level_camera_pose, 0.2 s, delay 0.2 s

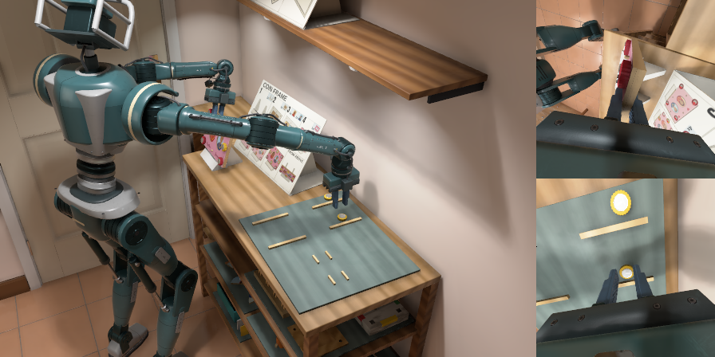R 225 1018 1379, 3 100 1, 91 -3 42, 26. L -215 930 1808, -19 93 -33, 85 32 42, 12. Base. Camera 1879, -1 55 83, 100 1 0
R556754595503600501591497542026 L446733702481593467585532542012 B500500500

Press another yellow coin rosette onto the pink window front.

R558756591500600500590500544026 L446734702481593467585532542000
